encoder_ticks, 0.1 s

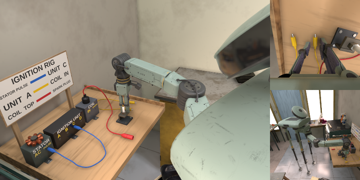R joints 46 97 -86 59 -86 97 157, 854 -185 19, 0 0 -100, -59 81 0, 30. Torso joints 606. Camera 64 336 648, 70 -52 -49, -62 -78 -6
2573,3148,1071,2721,1064,3153,3839,30,606

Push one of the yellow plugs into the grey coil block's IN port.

2573,3149,1072,2722,1064,3153,3839,0,606
